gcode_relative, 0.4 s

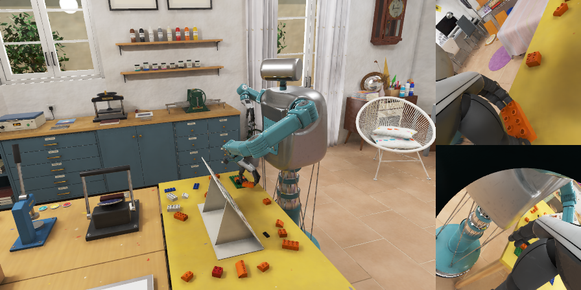R 102 -398 291, 1 0 -100, 0 100 0, 96, tips 15 -12 123, 21 106 124, 4 106 125. L 308 102 55, 0 0 -100, 82 -58 0, 59, tips 15 -9 124, 21 -83 125, 4 -84 125. Base. Camera 795 1385 756, -23 -92 -33, -96 26 -5

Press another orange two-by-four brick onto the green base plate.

T2 G91 G1 X3.3 Y-107.3 Z7.1 A0.2 B0.0 C23.8 S43.7
T2 M100 (thumb) 0.0 -2.0 0.0
T2 M100 (index) -0.5 1.8 0.0
T2 M100 (middle) 0.0 2.1 0.2
